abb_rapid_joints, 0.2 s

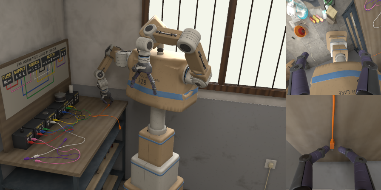R joints 90 129 -146 102 -52 -29 137, -158 -591 28, -40 -14 -90, 30 -95 1, 22, tips 0 -18 146, 0 20 146. L joints 141 5 -91 99 -84 51 -84, 276 68 452, 0 0 -100, 0 -100 0, 126, tips 0 75 146, 0 -74 147. Torso joints 634. Base. Camera 1381 857 981, -75 -54 -38, -59 81 3
T_ROB_R: MoveAbsJ [90.1,128.7,-145.8,102.0,-52.5,-28.8,136.6], vmax, fine, tool0;
T_ROB_R: g_MoveTo 21.6;
T_ROB_R: Set_thumb [0.0,-18.3,146.4];
T_ROB_R: Set_index [0.0,19.9,146.5];
T_ROB_L: MoveAbsJ [140.9,4.9,-91.5,98.6,-84.0,50.5,-84.1], vmax, fine, tool0;
T_ROB_L: g_MoveTo 126.1;
T_ROB_L: Set_thumb [0.0,74.6,146.0];
T_ROB_L: Set_index [0.0,-74.0,146.6];
Set_torso [634.0];
Set_base [0.0,0.0,0.0];

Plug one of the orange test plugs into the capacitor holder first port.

T_ROB_R: MoveAbsJ [97.1,132.7,-145.9,99.0,-56.6,-31.4,131.8], vmax, fine, tool0;
T_ROB_R: g_MoveTo 11.8;
T_ROB_R: Set_thumb [0.0,-12.3,146.4];
T_ROB_R: Set_index [0.0,14.9,146.5];
